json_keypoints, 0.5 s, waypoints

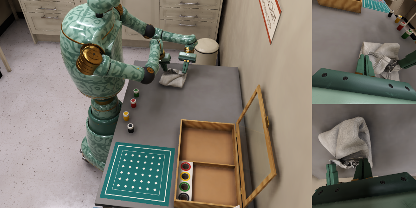R 377 193 61, 26 15 -95, -96 16 -23, 2. L 502 185 58, -14 -82 -56, -99 17 0, 2. Base. Camera 498 -1273 1261, -9 69 -72, 99 11 -1
{"right": {"points": [346.2, 174.8, 175.3, 387.8, 191.0, 63.4, 366.5, 194.6, 58.2]}, "left": {"points": [518.8, 283.2, 125.0, 491.3, 186.8, 58.2, 513.2, 183.1, 58.2]}, "base": [0.0, 0.0, 0.000]}

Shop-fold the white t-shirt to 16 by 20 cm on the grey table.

{"right": {"points": [352.1, 189.3, 167.9, 392.2, 211.1, 56.3, 370.1, 215.3, 51.5]}, "left": {"points": [525.3, 297.8, 116.6, 494.2, 200.7, 52.4, 515.4, 196.4, 52.3]}}
